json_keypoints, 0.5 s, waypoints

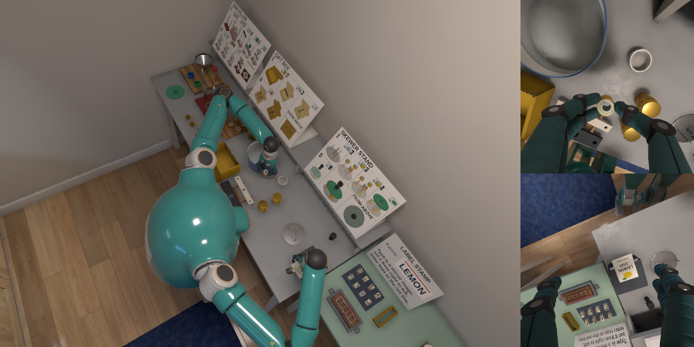R 360 -252 1032, 1 0 -100, 0 100 0, 126, tips 0 -75 146, 12 74 147, -12 74 147. L 349 286 917, 0 0 -100, 68 -73 0, 18, tips 0 18 145, 12 -17 146, -12 -17 146. Base. Camera 54 -447 2280, 17 46 -87, 97 -21 7
{"right": {"points": [359.6, -252.3, 1152.2, 360.3, -325.2, 1032.1, 360.3, -179.1, 1032.2], "thumb": [0.0, -74.9, 145.6], "index": [11.5, 73.6, 146.7], "middle": [-11.5, 73.6, 146.7]}, "left": {"points": [349.0, 286.6, 1037.3, 361.7, 272.4, 917.3, 335.7, 300.1, 917.3], "thumb": [0.0, 17.8, 144.9], "index": [11.5, -17.1, 146.4], "middle": [-11.5, -17.5, 146.3]}, "base": [0.0, 0.0, 0.000]}

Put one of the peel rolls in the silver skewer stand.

{"right": {"points": [360.1, -252.8, 1152.2, 360.9, -325.6, 1032.1, 360.9, -179.5, 1032.4]}, "left": {"points": [401.1, 152.7, 1037.3, 406.6, 141.8, 917.4, 395.6, 162.0, 917.3], "thumb": [0.0, 15.8, 144.3], "index": [11.5, -16.0, 146.4], "middle": [-11.5, -16.0, 146.4]}, "base": [-0.5, 0.4, 0.000]}
